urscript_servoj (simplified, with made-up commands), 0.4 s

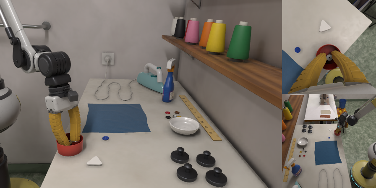R joints 84 40 147 0 78 0, 94 -576 26, 2 -21 -98, -99 -11 0, 18. Torso joints 105. Camera -278 -1160 437, 74 59 -33, 64 -76 6
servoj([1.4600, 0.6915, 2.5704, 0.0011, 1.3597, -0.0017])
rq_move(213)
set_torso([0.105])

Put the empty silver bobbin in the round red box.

servoj([1.4603, 0.6901, 2.5686, 0.0014, 1.3601, -0.0020])
rq_move(179)
